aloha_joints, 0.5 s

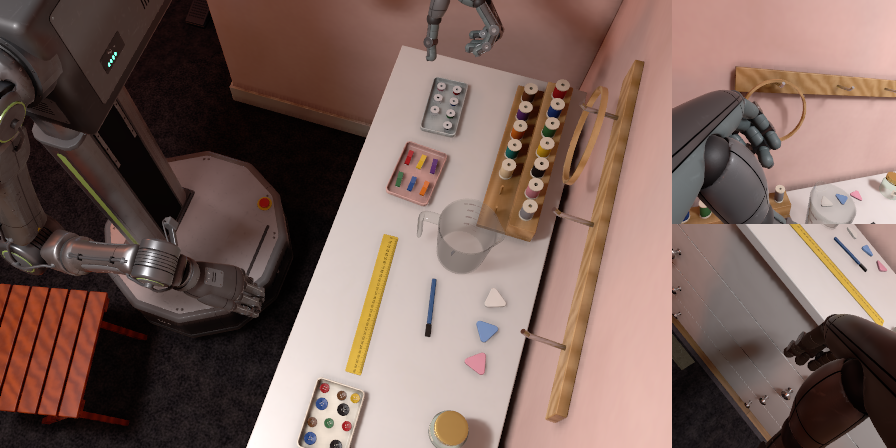R joints -15 11 131 20 -89 -14, 363 -292 855, -16 -6 -99, 93 33 -17, 114, tips 18 -13 147, 25 124 148, 4 125 149, -15 125 145, -33 123 122. L joints 32 25 113 50 -71 40, 700 168 1217, 19 -73 -66, -96 0 -28, 62, tips 3 -3 147, 20 -92 133, 5 -74 128, -15 -76 122, -29 -68 106. Torso joints 871. Camera 793 -599 2208, -17 36 -92, 94 34 -5
[0.561, 0.441, 1.966, 0.879, -1.240, 0.706, 0.55, 0.003, -0.003, 0.147, 0.020, -0.092, 0.133, 0.005, -0.074, 0.128, -0.015, -0.076, 0.122, -0.029, -0.068, 0.106, -0.254, 0.196, 2.278, 0.341, -1.559, -0.250, 1.00, 0.018, -0.013, 0.147, 0.025, 0.124, 0.148, 0.004, 0.125, 0.149, -0.015, 0.125, 0.145, -0.033, 0.123, 0.122, 0.871]

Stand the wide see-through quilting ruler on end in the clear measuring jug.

[0.561, 0.442, 1.966, 0.879, -1.240, 0.706, 0.62, 0.000, -0.002, 0.146, 0.018, -0.090, 0.132, 0.006, -0.093, 0.136, -0.016, -0.096, 0.129, -0.031, -0.085, 0.113, -0.254, 0.196, 2.278, 0.341, -1.559, -0.250, 1.00, 0.018, -0.013, 0.147, 0.025, 0.124, 0.148, 0.004, 0.125, 0.149, -0.015, 0.125, 0.145, -0.033, 0.123, 0.122, 0.871]
